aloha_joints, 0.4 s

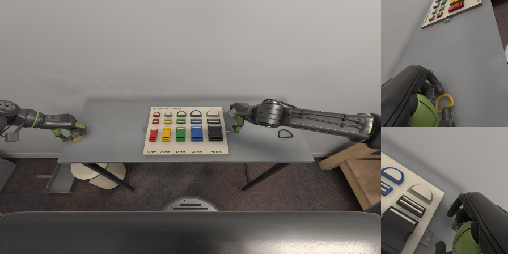R joints 71 57 -98 118 32 -54 82, 459 -175 32, 0 15 -99, 100 5 1, 29, tips 16 16 107, 16 78 108, 6 44 74, -10 41 66, -21 39 60. L joints 28 66 -34 62 113 -77 -83, 405 480 -4, -11 -8 -99, -48 88 -2, 13, tips 17 -27 106, 17 -66 108, 6 -43 66, -10 -41 59, -21 -41 53. Torso joints 415. Base. Head 0 57. Camera 92 1 570, 54 0 -84, 0 -100 0
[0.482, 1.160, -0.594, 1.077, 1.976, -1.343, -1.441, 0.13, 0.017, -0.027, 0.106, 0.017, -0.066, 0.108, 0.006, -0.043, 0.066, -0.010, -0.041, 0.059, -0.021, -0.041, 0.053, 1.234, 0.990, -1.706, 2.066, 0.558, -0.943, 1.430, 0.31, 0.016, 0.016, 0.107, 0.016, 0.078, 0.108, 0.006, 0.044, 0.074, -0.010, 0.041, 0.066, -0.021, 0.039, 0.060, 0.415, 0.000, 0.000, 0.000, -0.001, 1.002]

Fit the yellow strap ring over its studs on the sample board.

[0.060, 1.422, -0.516, 1.467, 2.124, -0.630, -0.851, 0.00, 0.017, -0.029, 0.105, 0.018, -0.062, 0.106, 0.006, -0.045, 0.065, -0.010, -0.041, 0.058, -0.021, -0.042, 0.052, 1.232, 1.334, -1.730, 2.032, 0.731, -0.639, 1.091, 0.30, 0.016, 0.016, 0.107, 0.016, 0.078, 0.108, 0.006, 0.044, 0.073, -0.010, 0.041, 0.066, -0.021, 0.039, 0.060, 0.415, 0.000, 0.000, 0.000, 0.000, 1.002]
